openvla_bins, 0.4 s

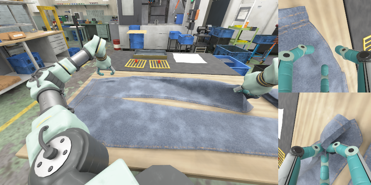R 501 -15 536, 31 22 93, -31 94 -12, 4, tips 0 -10 144, 9 5 142, -9 5 143. L -222 -146 766, -7 36 93, -12 -93 36, 52, tips 0 34 146, 30 -17 146, -29 -17 147. Base. Head 51 36. Camera 408, 0 -81 -59

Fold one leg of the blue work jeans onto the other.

128 128 128 128 128 128 19 128 128 128 128 128 128 128 128 128 128 128 128 127 128 128 117 128 134 128 133 125 128 122 124 128 128 128 128 128 128
